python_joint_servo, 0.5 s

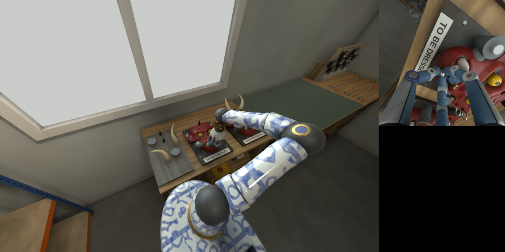R joints -81 -58 -104 119 -67 64 14, 349 -271 937, 1 -1 -100, 100 -5 1, 9, tips 0 -13 147, 11 7 147, -10 6 146. Torso joints 587. Base. Camera 10 111 1612, 60 -34 -72, -49 -87 0
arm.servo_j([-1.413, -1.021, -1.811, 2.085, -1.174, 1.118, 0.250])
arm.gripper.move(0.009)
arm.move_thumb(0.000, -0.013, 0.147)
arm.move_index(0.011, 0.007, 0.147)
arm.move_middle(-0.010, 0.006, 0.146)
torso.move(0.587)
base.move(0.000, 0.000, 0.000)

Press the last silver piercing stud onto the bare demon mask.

arm.servo_j([-1.413, -1.022, -1.815, 2.086, -1.179, 1.115, 0.251])
arm.gripper.move(0.000)
arm.move_thumb(0.000, -0.010, 0.146)
arm.move_index(0.008, 0.005, 0.145)
arm.move_middle(-0.008, 0.004, 0.145)
